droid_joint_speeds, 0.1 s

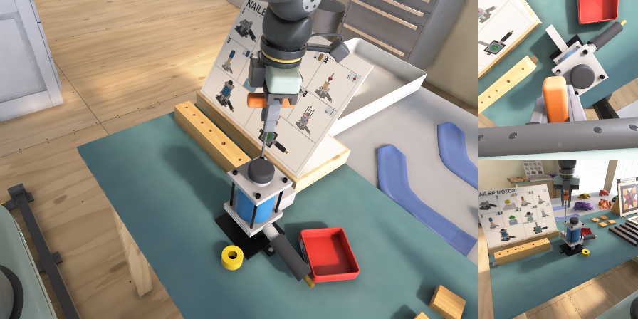R joints -3 25 -6 93 3 62 28, 568 -20 1096, 0 0 -100, -54 -84 0, 19. Torso joints 574. Camera 200 -342 1474, 49 51 -71, 78 -62 9

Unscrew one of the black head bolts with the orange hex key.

[-0.32, 0.04, -0.43, -0.02, 0.21, 0.02, 2.05, 1.00, 0.000]
